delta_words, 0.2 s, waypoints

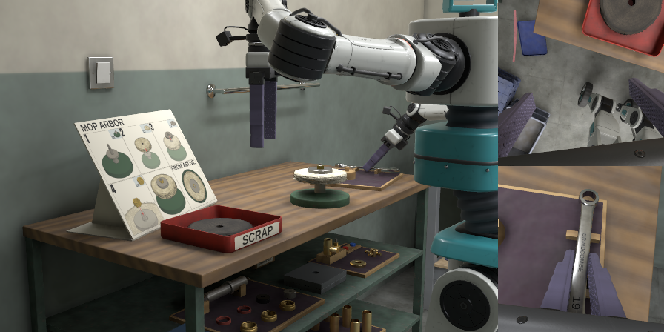R 419 374 2127, -57 77 30, 47 0 88, 19. L 29 153 1217, 0 100 0, 21 0 98, 128. Base. Camera 1227, 0 17 99, 100 1 0

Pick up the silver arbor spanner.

R up 21 tipaway 0 close 18 L right 0 B500500500
